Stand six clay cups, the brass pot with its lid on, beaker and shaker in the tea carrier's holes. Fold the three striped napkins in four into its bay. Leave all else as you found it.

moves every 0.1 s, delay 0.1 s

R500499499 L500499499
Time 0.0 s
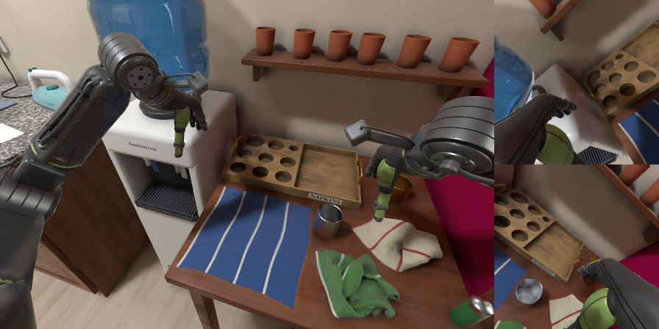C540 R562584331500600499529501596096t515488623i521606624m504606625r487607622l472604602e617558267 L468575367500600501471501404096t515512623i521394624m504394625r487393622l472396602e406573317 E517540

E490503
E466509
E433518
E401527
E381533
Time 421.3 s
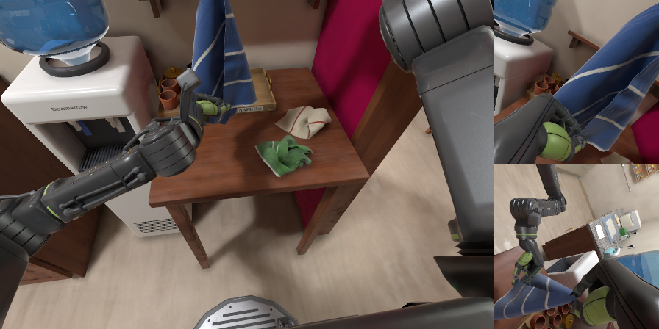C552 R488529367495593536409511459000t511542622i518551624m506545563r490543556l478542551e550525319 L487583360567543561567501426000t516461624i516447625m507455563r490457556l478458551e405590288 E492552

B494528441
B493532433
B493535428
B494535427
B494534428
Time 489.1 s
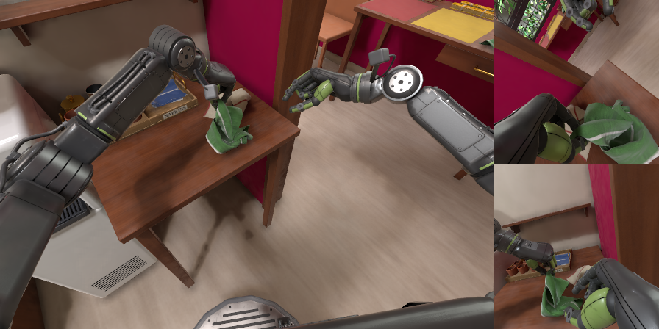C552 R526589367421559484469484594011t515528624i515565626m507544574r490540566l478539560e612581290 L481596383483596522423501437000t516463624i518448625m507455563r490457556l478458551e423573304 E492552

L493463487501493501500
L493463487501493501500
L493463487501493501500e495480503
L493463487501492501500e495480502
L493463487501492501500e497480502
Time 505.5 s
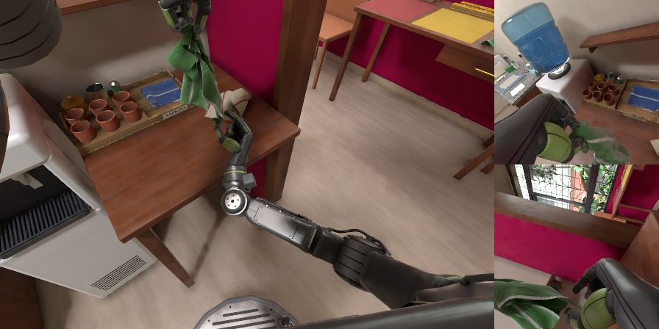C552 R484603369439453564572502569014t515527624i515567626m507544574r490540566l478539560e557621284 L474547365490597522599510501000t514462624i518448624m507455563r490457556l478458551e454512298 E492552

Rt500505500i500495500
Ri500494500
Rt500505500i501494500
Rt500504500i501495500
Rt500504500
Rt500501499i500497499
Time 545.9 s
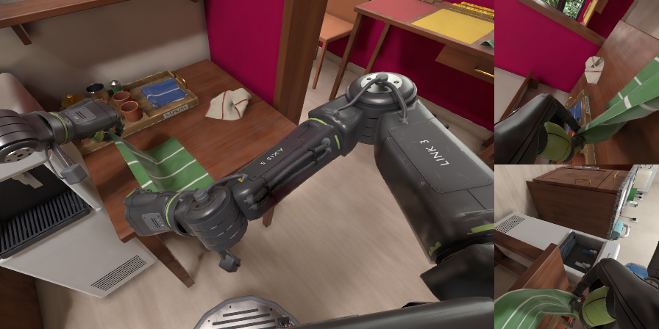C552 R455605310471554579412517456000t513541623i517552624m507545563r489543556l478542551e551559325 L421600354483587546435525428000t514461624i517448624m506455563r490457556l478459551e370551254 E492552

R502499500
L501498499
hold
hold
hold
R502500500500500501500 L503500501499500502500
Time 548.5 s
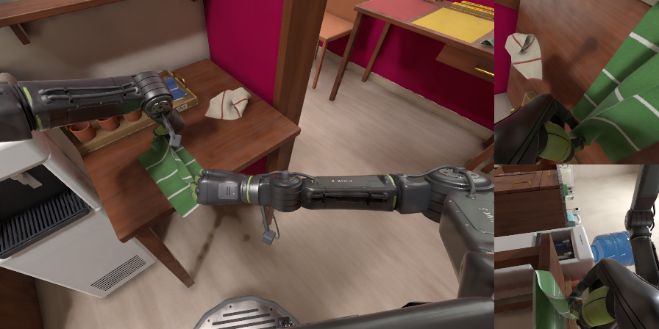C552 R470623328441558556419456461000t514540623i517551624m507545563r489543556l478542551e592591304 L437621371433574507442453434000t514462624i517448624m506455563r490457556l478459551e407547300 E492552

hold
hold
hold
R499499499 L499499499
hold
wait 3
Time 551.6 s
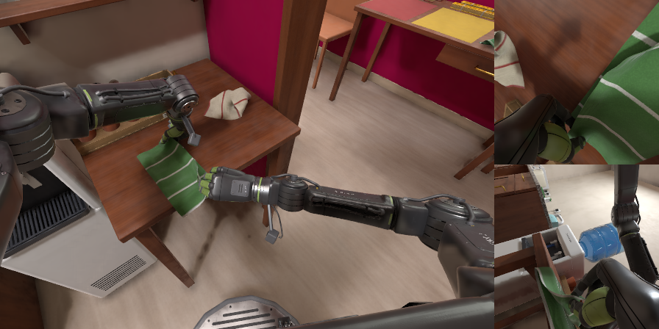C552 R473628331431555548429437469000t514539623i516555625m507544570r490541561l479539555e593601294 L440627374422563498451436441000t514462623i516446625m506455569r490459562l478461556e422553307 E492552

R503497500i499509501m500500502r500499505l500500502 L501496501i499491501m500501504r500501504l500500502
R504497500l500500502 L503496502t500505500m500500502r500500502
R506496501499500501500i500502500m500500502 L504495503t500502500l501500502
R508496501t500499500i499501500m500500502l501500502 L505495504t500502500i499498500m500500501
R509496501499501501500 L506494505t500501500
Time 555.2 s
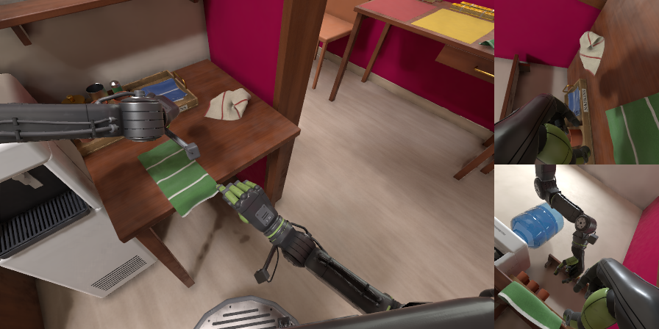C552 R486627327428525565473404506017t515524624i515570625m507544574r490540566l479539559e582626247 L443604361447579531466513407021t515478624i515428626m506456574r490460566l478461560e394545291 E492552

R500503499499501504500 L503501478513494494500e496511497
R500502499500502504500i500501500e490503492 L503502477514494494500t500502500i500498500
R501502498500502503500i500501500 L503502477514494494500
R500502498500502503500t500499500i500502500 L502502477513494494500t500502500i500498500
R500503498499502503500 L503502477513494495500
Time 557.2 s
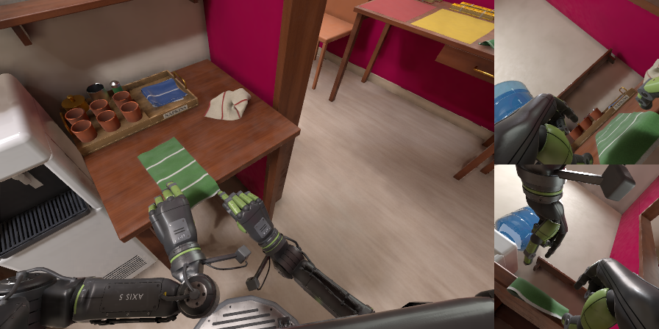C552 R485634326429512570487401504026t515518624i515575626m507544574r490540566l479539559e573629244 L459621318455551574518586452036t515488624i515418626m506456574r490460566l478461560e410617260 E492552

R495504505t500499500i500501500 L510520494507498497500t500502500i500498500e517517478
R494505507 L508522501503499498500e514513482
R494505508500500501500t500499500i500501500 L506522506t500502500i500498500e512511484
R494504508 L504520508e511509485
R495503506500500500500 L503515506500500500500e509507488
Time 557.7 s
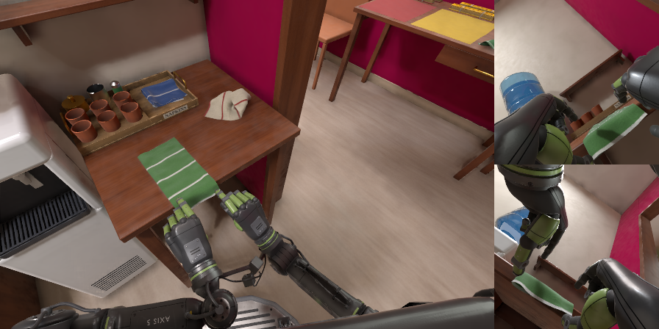C552 R482637329429511570489401503028t515517624i515577626m507544575r490540566l479539559e569630248 L463632317455546576523589460040t515491624i515415626m506456574r490460566l478461560e417624250 E492552

R496502504 L503510504e507505491
R498501502 L502505502e504503494
L500502501
hold
hold
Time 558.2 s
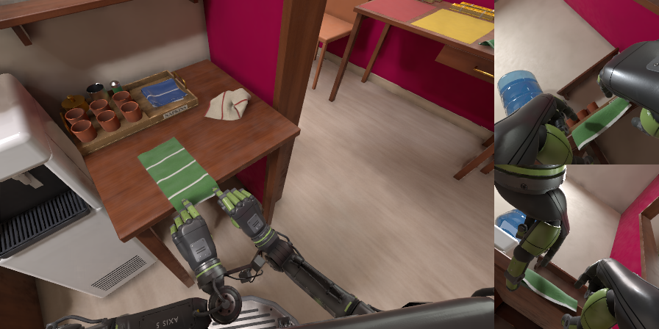C552 R481638331429511570488401504028t515517624i515577626m507544575r490540566l479539559e567630249 L464636319455546576523589460041t515491624i515415626m506456574r490460566l478461560e419625248 E492552

L500499500
hold
hold
R500500501
L500500501
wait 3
R499499501 L499499502t500501500
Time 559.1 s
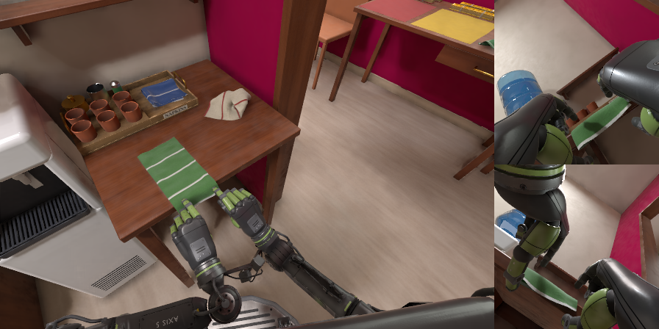C552 R481638331429511570488401504028t515517624i515577626m507544575r490540566l479539559e567630250 L464636319455546576523589460041t515491624i515415626m506456574r490460566l478461560e419625248 E492552

R498499503t500499500i500501500 L497499504i500499500e500501495
R497499504 L495499507t500501500e499501493
R496499505 L493499508t500502500i500498500e498500495
R495498506 L492499509e497499497
R495498507 L492500510e497500497
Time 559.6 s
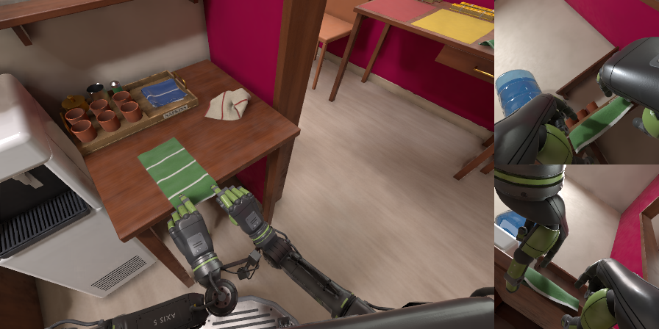C552 R479638333429511570488401504029t515516624i515578626m507544575r490540566l479539559e566630252 L461636323455546576523589460044t515493624i515413626m506456574r490460566l478461560e419626246 E492552

R495498506 L492499510e497499499
R495498506 L493498509t500499500i500499500
R496496505 L495497507t500492500i500506500m500500499r500500499l501499499
R498494503t500501500i500499500 L497497504t500496500i500503500m500501500r499500500l501500500
R499493501t501507499i501493499m500500499r500500499 L499495501i500503500r500500501
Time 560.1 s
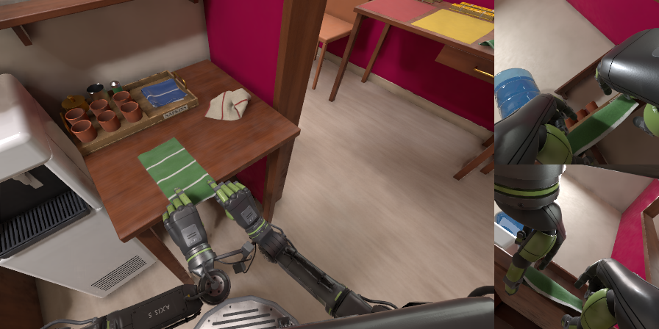C552 R477636336429511570488401504029t515516624i515578626m507544575r490540566l479539559e564631254 L458636327455546576523589460038t515489624i515416626m506456574r490460566l479461559e417625246 E492552

R500494500t500504500i500496500m499500500r501500500 L501494499t501490499i501510499m500500499r500500499l500500499
R501495499t501513498i501487498m500500498r500500499l500500499 L502494497t500498500i500503500m500499500r501500500l500500501
R502495499t500501500i500499500m500500501r500501500l500500501 L502495497t501488499i501511499m500500499r500500499l500500499
R502495499t501510498i501490498m500500499r500500499l500500499 L503496497t500501500i500499500m500500501r500500501l500500501
R501495499t499498501i499502501m500500501r500500501l500500501 L503495496t500499500i500501500
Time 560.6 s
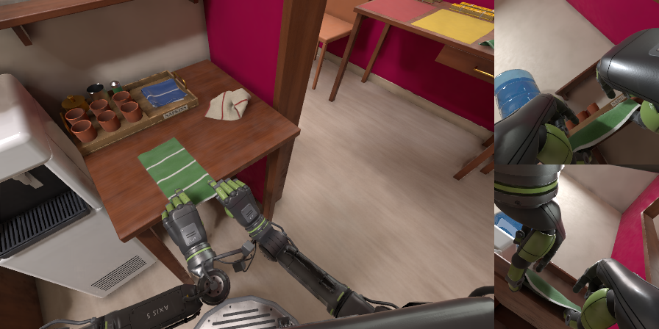C552 R477634336429511570488401504015t516526623i516568624m506544574r490540566l479539559e565630253 L458633326455546576523589460024t515480624i516426625m506456574r490460566l479461559e417625246 E492552

R501495498t500505499i500494499m500500499r500500499l500500499 L503495496i499499500
R502496498t499496501i499504501m500500501r500500501l500500501 L502496496t500497500i500503500
R502496498t500506499i500494499m500500499r500500499l500500499 L502496497t501490499i501510499m500500499r500500499l500500499
R501496499t499499501i499501501m500500501r500500501l500500501 L503495497t500496500i500504500m499500500l501500500
R501497499t501508499i501492499m500500499r500500499l501500499 L503495497t500496500i500504500
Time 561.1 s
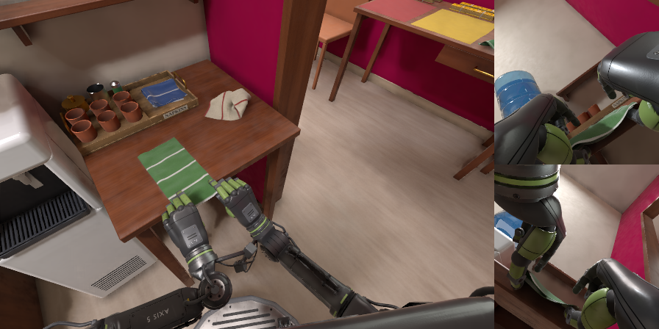C552 R478632335429511570488401504009t515530623i515564625m506543573r490540566l478539559e566630252 L460631324455546576523589460018t516476624i516430625m506456574r490460566l479461559e418625245 E492552

R501498499t500499501i500501501m500500501r500500501l501500501 L502495497t500485497i501515497m500500497r500500498l500499498
R501498500t501505499i501494499m500500499r500500499l501500500 L501495498t500498500i500503500m501500500r500500501l499500500
R500497500t499497501i499502501m500500501r500500501l500500501 L501496499t501488497i502513497m501500498r500500499l500500498
Ri499502501 L501497499t500506502i499495502m500500502r500500501l500500501
Ri499504501 L500497500t500496499i500505499m499500500r500500499l501500500e501501496
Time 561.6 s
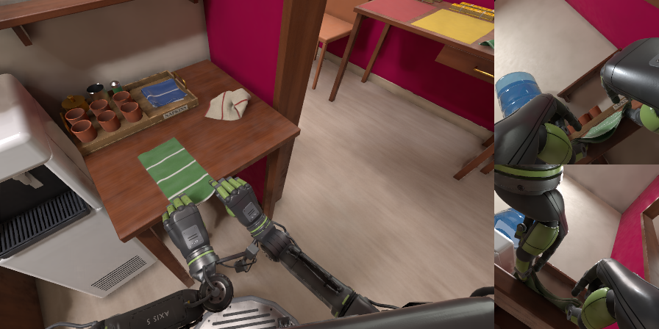C552 R478631335429511570488401504008t515530624i515563626m507543574r490540566l479539560e567630252 L460629323455546576523589460003t516467622i517441624m507457573r490460565l479461558e418625245 E492552

Rt500499500 L500498500t499507502i498492502m500500502r500500501l500500501
Lm500500501
R500499500 Li499494501l500500501
hold
Ri500499499 Lt500499500i500501500
L500500500t500499500i500501500
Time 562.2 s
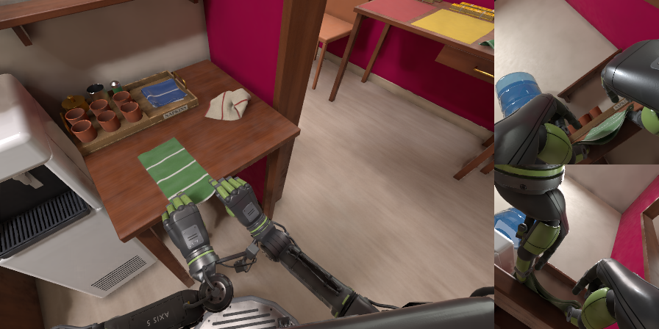C552 R478631335429511570488401504009t515529624i515564625m507543574r490540567l479539560e567630252 L460629323455546576523589460013t515473624i515434625m506456574r490460566l478461560e418626244 E492552

R499500501t500501500i500498500 L499500501t500498500
R499501502t500504499i500496499r500500499 L499501501t500495499i500504499
R498501502t502516495i503485495m500500497r500500497l500500498 L498502502t501485496i502515496m500500497r500500498l500500498
R499501502t501505499i501495499m500500499r500500499l500500499 L499502501t501494499i501506499m500500499r499500500l501500500
R499501501t502515495i503485495m500500498r500500498l500500498 L499502501t502483494i503516494m500500498r500499498l501500498
R500501500t499496503i499505503m500500502r500500501l500500501 L500502500t499504502i499496502m500500502r500500501l500500501
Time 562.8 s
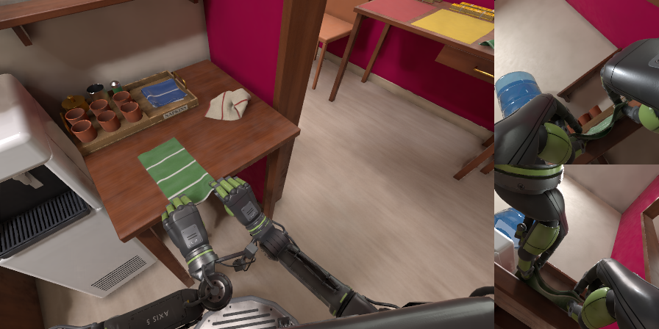C552 R478631336429511570488401503000t516538622i517554623m507543573r490540565l479539559e566630253 L460630324455546576523589460000t516462622i517444623m506457573r490460565l479461559e418626244 E492552

R500501500t499500500i499500500m500500501 L501501499t500500501i500501500m500500501
Rt501518493i502483492m500500499r500501499l500500499 Lt502484494i503517493m500500499r500500499l500500499
Rt499497501i499503501m500500501r500500501l500500501 L500500499t505467482i507532481m500500497r500500497l501500497
Lt503470484i503528483m500500497
R500500500t500508497i498493497m499500500r499500500l501500500 L500500500t504472486i501526485m500500497r500500497l501499497
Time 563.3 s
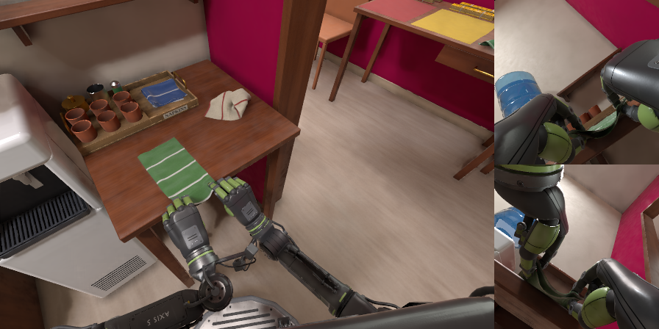C552 R478632336429511570488401504000t515538623i518555624m507543574r490540565l478539559e565630253 L460630324455546576523589460000t515460622i520447623m506457571r490460563l479461557e418626244 E492552

Rt503522491i503479490m500500497r500500497l501500497 Lt505474487i503526486m500500497r500500497
Rt503523490i504479490r500500497 Lt505477489i504523488m500500497l500500498
Rt500501500i500500501m500500501r500500501l500500501 Lt505481492i503519491m500500497r500500497l500500498
Rt501510497i501492497m500500499r500501500l500501500 Lt504486496i502513495m500500497l500500498
Rt502517493i503484493m500500497r500500497l500501498 Lt503491498i501509497m500500497r500499497l500499498
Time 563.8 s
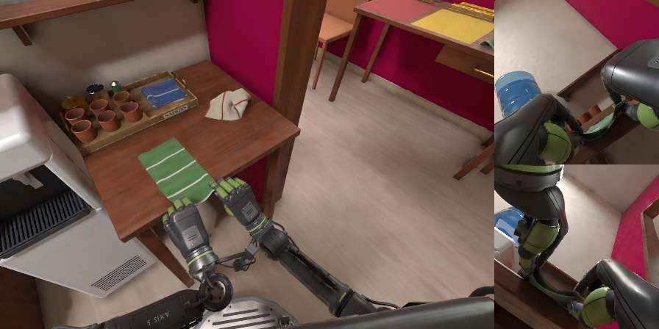C552 R478632336429511570488401504000t515539623i516554624m506543572r490540564l479539558e565630253 L460631324455546576523589460000t513460622i517447624m507456567r490460559l479460554e418626244 E492552

Rt501513495i502488495r500500497 Lt503493498i500507498m500500497l500499498
Rt501512496i502489496m500500497r500500497l501501498 Lt503490496i501511496m500499498
Ri502490496m500500497r500500497l501501498 Lt504489496r499499499l500499499
Rm500500497l500501498 Lm500499499
Rm500500497r500501497l500500498 L500500499r500498499
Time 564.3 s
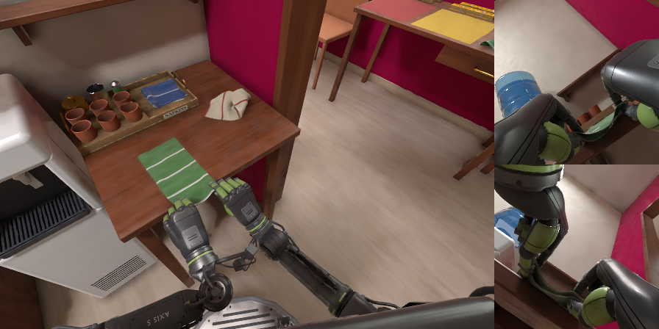C552 R478632336429511570488401504000t515540623i517554624m506544567r490540560l479541554e565630253 L460630324455546576523589460000t513461623i517448624m507455563r490459557l478459551e418626244 E492552

Rm500500497l500500498
Rr500501498
Rm500501498r499501498l500501498
R500498500499500499500 L500497500
R500495500498500498500t501511496m500501499r499501499 L500495501499500499500
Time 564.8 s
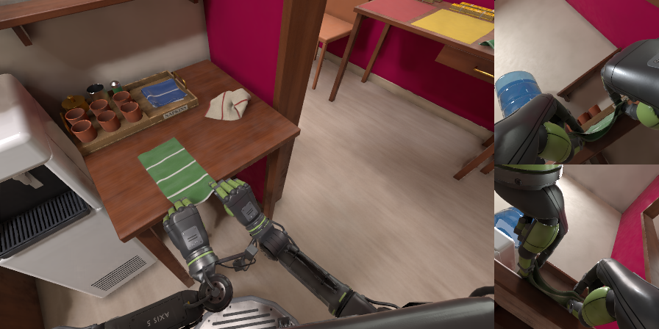C552 R477632336429511570488401504000t515540623i517554624m507544564r490542556l478542551e566630253 L460631323455546576523589460000t513461623i517448624m507455563r490457556l478458551e418626243 E492552

R500490500497500498500r500501500 L500490502497500498500
R499485501496500497500 L499485502496500497500
R498480503495500496500r500501500 L498481503494501496500
R496476505494500495500 L497477504493501495500
R494473506493500494500 L495473507493500494500
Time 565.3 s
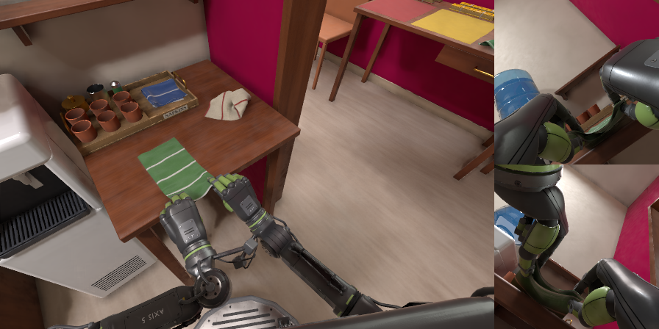C552 R477625337430520568482402511000t515540623i517554624m507545563r490543556l478542551e569630252 L459624325458554573527584453000t513461623i517448624m507455563r490457556l478458551e417625245 E492552

R493471507493501494500 L493472510493500494500e498497513
R492470509493502494500 L491470512493501494500e497495517
R491469511492502494500 L490469512493502494500e498495517
R490468512492502494500 L489469513492502494500e501495519
R490469512492501494500 L489469513492501494500e503494522
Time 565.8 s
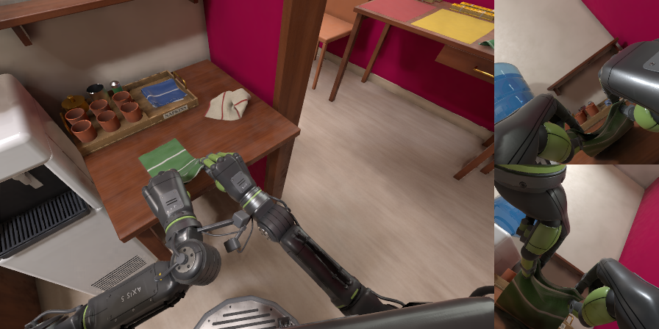C552 R473610342435537566472407525000t515540623i517554624m507545563r490543556l478542551e565630257 L455609330466568565535573442000t513461623i517448624m507455563r490457556l478458551e416623253 E492552

R490469512492501494500 L490468513493501495500e510497521
R490469512493502495500 L490468514493502495500e516499519
R490469511493503495500 L489469514493502495500e516497522
R490469511493503495500e474492527 L489469514494502495500e515493526
R489470512494503495500e481488535 L488471514494502496500
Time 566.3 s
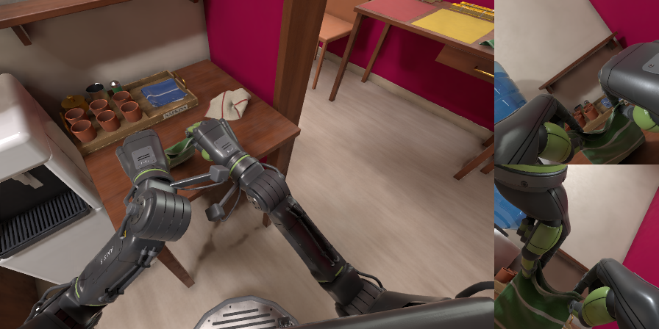C552 R467594348441553561464415539000t515540623i517554624m507545563r490543556l478542551e552628269 L450593337476580555540560431000t513461623i517448624m507455563r490457556l478458551e423621265 E492552

R489470513494503496500e486484540 L488471515494503496500
R490471513494503497500e489481541 L488471516495503496500
R489471512495504497500e490477543 L488470515495503497500
R490471512495504496500e492472544 L488470514495504497500
R490471512495504496500e493468543 L488471515495504497500
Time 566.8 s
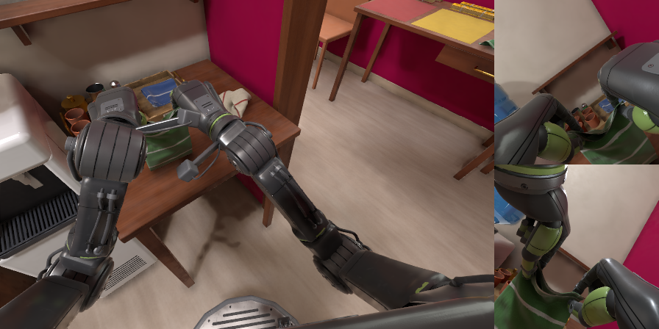C552 R461579355449563558461422550000t515540623i517554624m507545563r490543556l478542551e546616292 L443578345484587547539549422000t513461623i517448624m507455563r490457556l478458551e425610281 E492552

R493471512495504497500e495466539 L492472516496504497500e498474525
R498473513496504498500e497468533 L496474516496504497500e493471524
R506476513497505498500e503471527 L503476515497504498500e489470521
R513479512497505498500e509473524 L511479516497505498500e488469519
R519480512497506499500e517473522 L518481517498505499500e495472517
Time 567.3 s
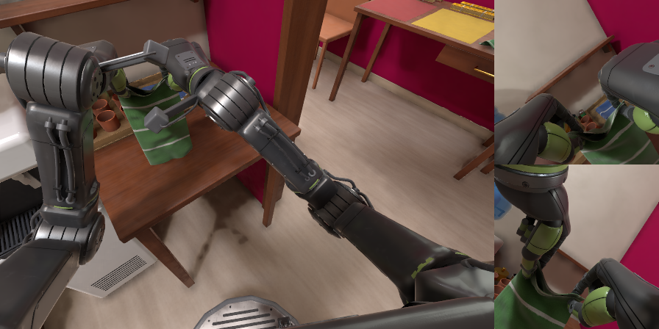C552 R461566362457570557462429559000t515540623i517554624m507545563r490543556l478542551e547600309 L442565353492591541535541416000t513461623i517448624m507455563r490457556l478458551e422595293 E492552

R524482513498506499500e523472521 L522483517498505499500e498474515
R524484513498506499500e525473517 L523485516499506499500e498475513
R521487510498505499500e522476514 L520487513499505499500e497477510
R516489507e515483509 L514490509499504499500e498482507
R510492504500502500500e508492504 L509493506e498488505
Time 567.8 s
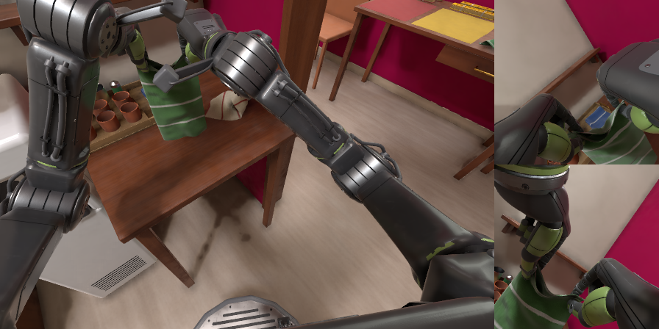C552 R472559369464573558466432565000t515540623i517554624m507545563r490543556l478542551e557587317 L452557362497593538527537411000t513461623i517448624m507455563r490457556l478458551e420582300 E492552

R505495502500502500500 L505496503500501499500e498494502
hold
hold
hold
hold
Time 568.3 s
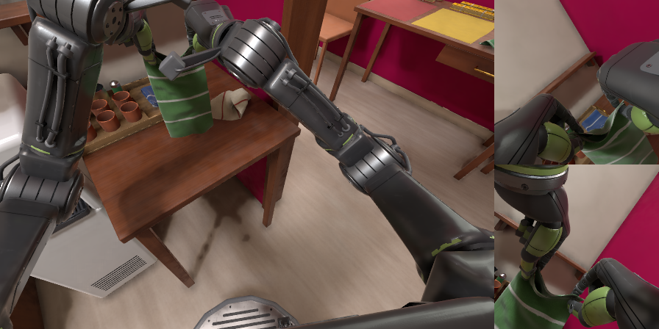C552 R474557370465574558467432566000t515540623i517554624m507545563r490543556l478542551e558586317 L454556363499593537526536411000t513461623i517448624m507455563r490457556l478458551e420580300 E492552

hold
hold
R501499498 L500498498
hold
hold
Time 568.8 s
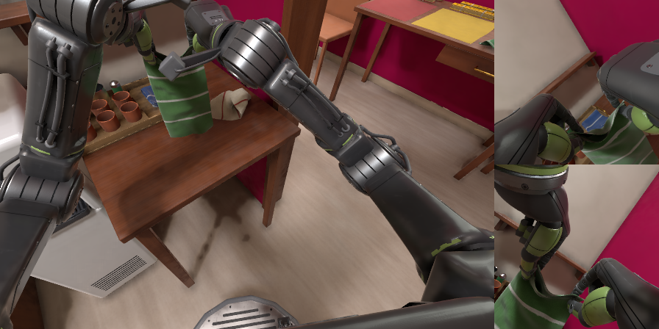C552 R474557370465574558467432566000t515540623i517554624m507545563r490543556l478542551e558586317 L454556363499593537526536411000t513461623i517448624m507455563r490457556l478458551e420580300 E492552

L501499498
hold
hold
hold
B501500501
B507497506
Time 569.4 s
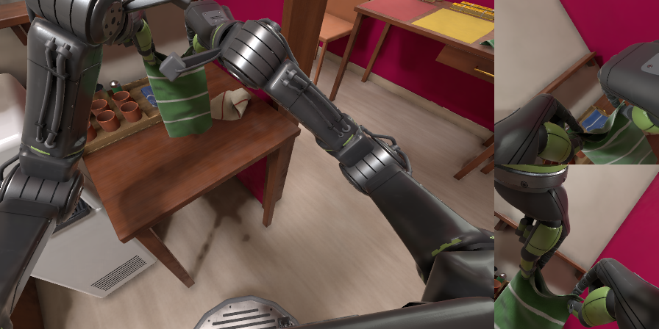C552 R474557370465574558467432566000t515540623i517554624m507545563r490543556l478542551e558586317 L454556363499593537526536411000t513461623i517448624m507455563r490457556l478458551e420580300 E492552

B517492516
B529487528
R502501504 B539484537
B546481543
B551480548
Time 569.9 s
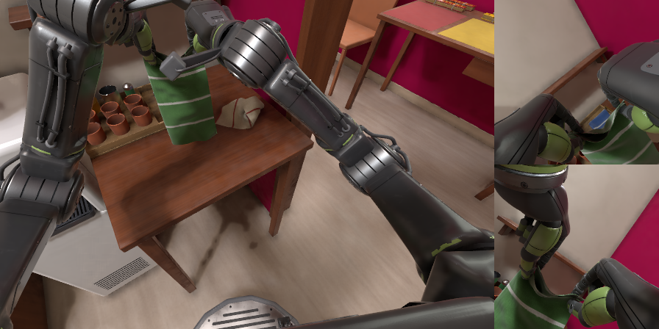C552 R474557370465574558468432566000t515540623i517554624m507545563r490543556l478542551e558586318 L454556363499593538526536411000t513461623i517448624m507455563r490457556l478458551e420581301 E492552

B553479550
B552479549
B548481545
B541484539
B533487531
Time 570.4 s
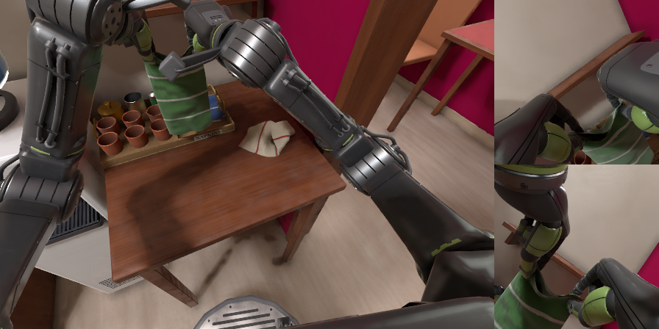C552 R474558369465574558468433566000t515540623i517554624m507545563r490543556l478542551e557586316 L454556362499593537526536411000t513461623i517448624m507455563r490457556l478458551e419580299 E492552

B522490522
B511495511
hold
hold
L499499499
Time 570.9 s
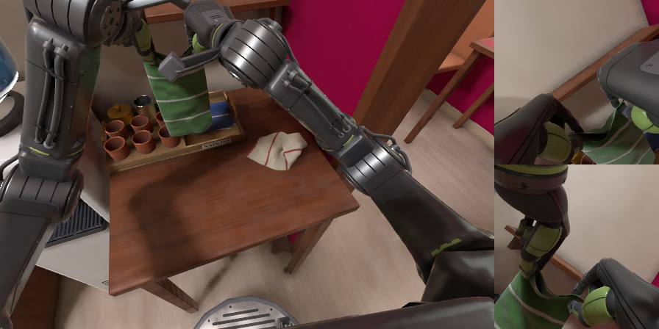C552 R474557369465573558467432566000t515540623i517554624m507545563r490543556l478542551e558586317 L454556362499593538526537411000t513461623i517448624m507455563r490457556l478458551e420580300 E492552

hold
hold
hold
hold
hold
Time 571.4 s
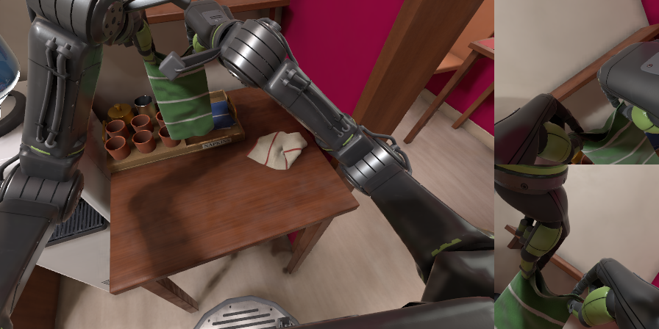C552 R474557370465574558467432566000t515540623i517554624m507545563r490543556l478542551e558586317 L454556363499593537526536411000t513461623i517448624m507455563r490457556l478458551e420580300 E492552

hold
hold
hold
hold
hold
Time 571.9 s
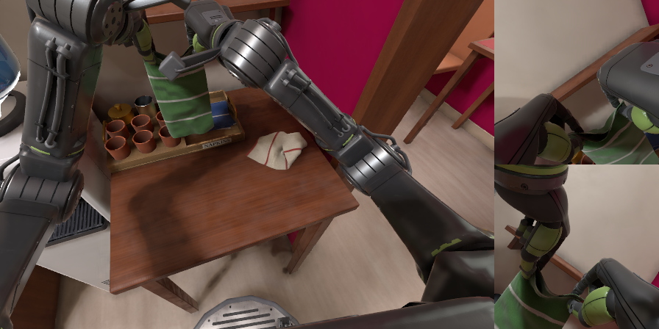C552 R474557370465574558467432566000t515540623i517554624m507545563r490543556l478542551e558586317 L454556363499593537526536411000t513461623i517448624m507455563r490457556l478458551e420580300 E492552

hold
hold
hold
hold
hold
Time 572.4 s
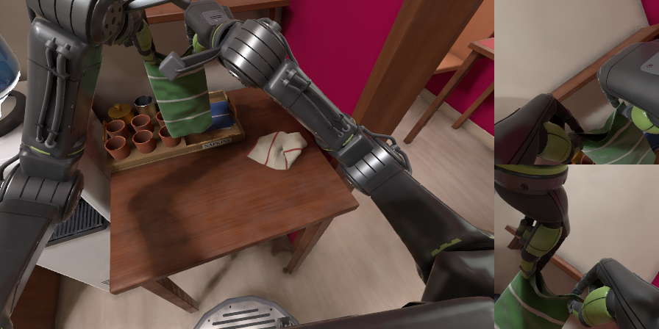C552 R474557370465574558467432566000t515540623i517554624m507545563r490543556l478542551e558586317 L454556363499593537526536411000t513461623i517448624m507455563r490457556l478458551e420580300 E492552

hold
hold
hold
hold
hold
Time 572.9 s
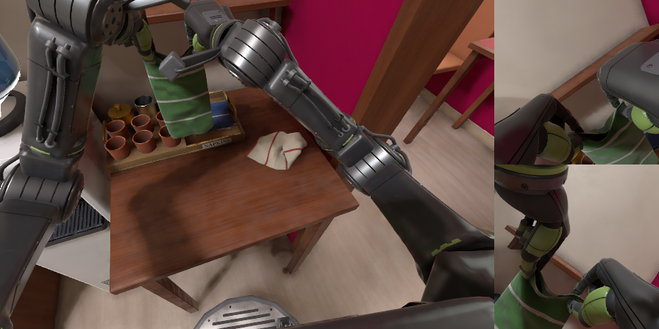C552 R474557370465574558467432566000t515540623i517554624m507545563r490543556l478542551e558586317 L454556363499593537526536411000t513461623i517448624m507455563r490457556l478458551e420580300 E492552

hold
hold
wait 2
R503499500 L502499500
R506498501 L505498502
R510498503 L509497504e501493503
